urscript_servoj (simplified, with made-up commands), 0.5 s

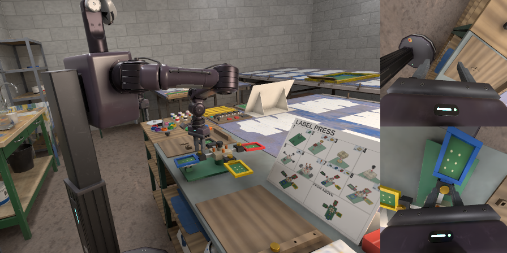R joints 82 43 -103 111 -74 -12 158, 400 -156 114, 0 0 -100, 2 100 0, 33. L joints 123 70 -131 130 -76 2 59, 356 289 212, 0 0 -100, 100 5 0, 70. Torso joints 813. Base. Camera -350 -961 575, 63 72 -29, 73 -67 -9
right: servoj([1.4239, 0.7516, -1.7934, 1.9331, -1.2985, -0.2129, 2.7529])
right: rq_move(177)
left: servoj([2.1444, 1.2240, -2.2820, 2.2604, -1.3248, 0.0357, 1.0267])
left: rq_move(93)
set_torso([0.813])
set_base([0.000, 0.000, 0.0000])

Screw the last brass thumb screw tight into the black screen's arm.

right: servoj([1.5875, 1.0047, -1.9214, 2.1277, -1.2752, -0.1718, 2.1895])
left: servoj([2.1435, 1.2237, -2.2826, 2.2616, -1.3237, 0.0340, 1.0280])
left: rq_move(92)
set_base([0.000, 0.000, 0.0005])
